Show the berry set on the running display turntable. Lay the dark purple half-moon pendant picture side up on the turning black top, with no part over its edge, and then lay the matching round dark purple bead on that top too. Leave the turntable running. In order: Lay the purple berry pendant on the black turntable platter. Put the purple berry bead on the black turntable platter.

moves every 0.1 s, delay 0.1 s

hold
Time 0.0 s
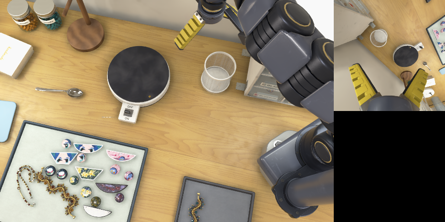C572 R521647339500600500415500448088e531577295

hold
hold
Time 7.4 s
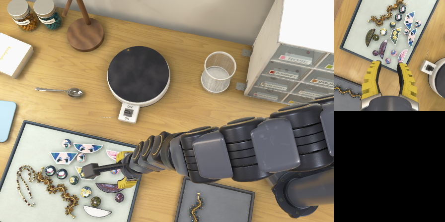C572 R474691272461592501497498600037e510599263

R486524483498511502500
R489519490499506501500
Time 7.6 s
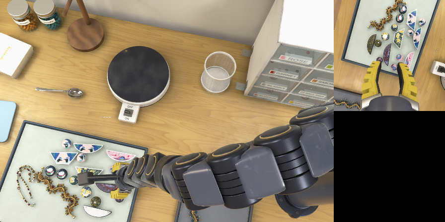C572 R472696268460592503505499600037e509602259

R494511497
R499504500
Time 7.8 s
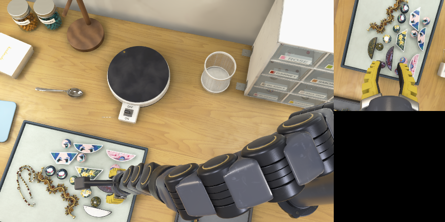C572 R470699267460591504508500600037e507607256

hold
hold
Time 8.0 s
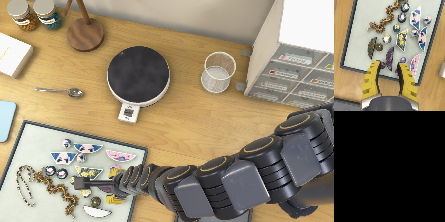C572 R470700267460591504508500600037e507608256

hold
hold
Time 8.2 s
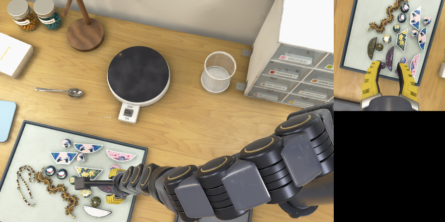C572 R470699267459591504508500600037e507608256

hold
hold
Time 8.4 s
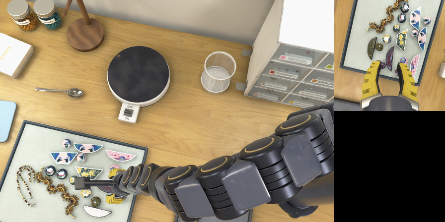C572 R470699267459591504508500600037e507608256

hold
hold
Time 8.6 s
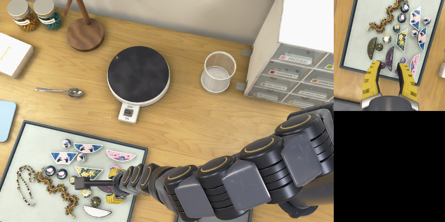C572 R470699267459591504508500600037e507608256

hold
hold
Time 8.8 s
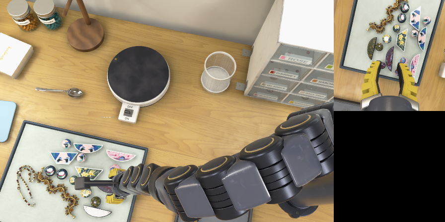C572 R470699267459591504508500600037e507608256

hold
hold
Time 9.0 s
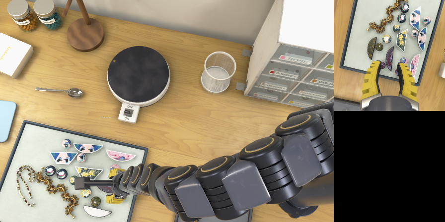C572 R470699267459591504508500600037e507608256

hold
hold
